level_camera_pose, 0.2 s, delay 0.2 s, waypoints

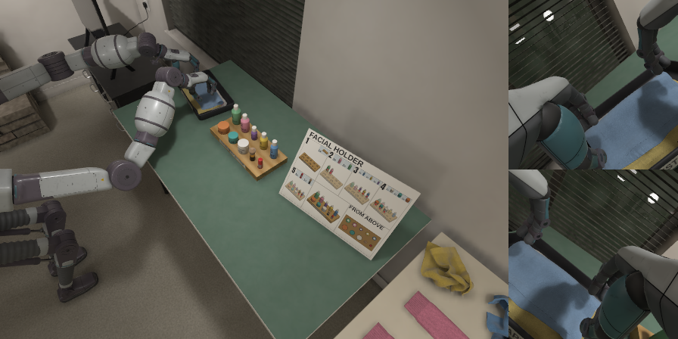R -251 963 1195, 18 97 14, 74 -23 63, 42, tips 21 27 153, 30 89 154, 5 89 155. L -346 964 1357, 21 97 8, -91 23 -34, 42, tips 21 -27 153, 30 -90 154, 6 -90 154. Base. Camera 1054, -1 80 60, 100 1 0
R437741549518597514574477563042t500500500i500500500m500500500 L414741589521597508409523466042t500500500i500500500m500500500 B500500500

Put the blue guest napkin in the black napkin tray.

R427726544519597515574476563075t500482500i500517500m500517500 L404726584521597508409522466075t500518500i500483500m500483500
